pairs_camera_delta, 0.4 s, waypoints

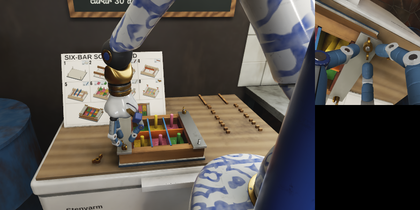R -101 98 616, -1 89 46, -100 3 -8, 27, tips 0 -22 147, 18 11 147, -18 11 147. Base. Camera 1336, 1 -89 -46

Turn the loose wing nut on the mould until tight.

position x=-1 y=+0 z=+0 rotation rx=+0.5 ry=-46.2 rz=-24.4 grip=-1 index index_x=+0 index_y=+0 index_z=+0 middle middle_x=+0 middle_y=+0 middle_z=+0 | base forward=+0 left=+0 turn_left=+0.0
